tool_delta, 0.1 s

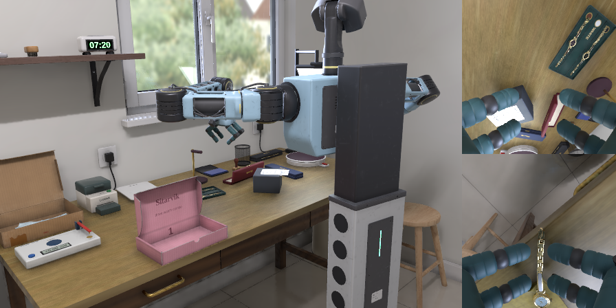R 594 586 1791, 0 100 0, -100 0 -2, 15, tips 19 -15 109, 19 16 109, -19 16 109, -19 -16 109. L -32 343 1532, 3 97 22, -87 -8 49, 36, tips 19 26 111, 19 -26 111, -19 -26 111, -19 26 111. Base. Camera 584, -1 25 97, 100 3 0

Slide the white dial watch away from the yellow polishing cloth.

R500500500500500500501t500500500i500500500m500500500r500500500 L500500500t500500500i500500500m500500500r500500500
